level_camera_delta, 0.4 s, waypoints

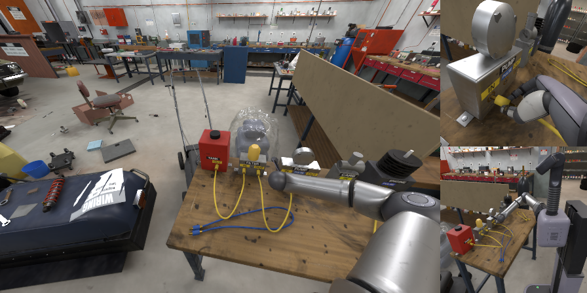R 315 558 428, 7 80 60, 99 0 -11, 4, tips 14 27 104, 14 49 105, 5 38 53, -8 36 47. Base. Camera 613, 0 64 77, 100 0 0

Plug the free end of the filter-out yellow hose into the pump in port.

R499500504500500500496t504527487i504474486m500500500r500500500 B500500500
